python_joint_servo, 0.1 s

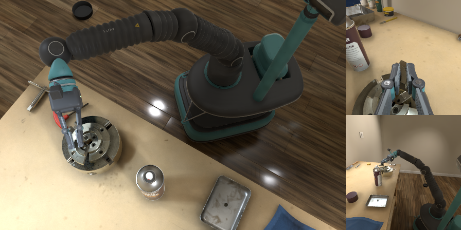R joints -14 31 46 -112 -81 -76, 659 373 990, 1 94 -33, 100 1 5, 10. Torso joints 152. Camera 491 653 1779, -10 -35 -93, -97 25 2
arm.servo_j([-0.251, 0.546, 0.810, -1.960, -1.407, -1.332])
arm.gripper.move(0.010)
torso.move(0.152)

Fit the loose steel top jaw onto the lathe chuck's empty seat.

arm.servo_j([-0.229, 0.710, 0.524, -1.956, -1.595, -1.260])
arm.gripper.move(0.000)
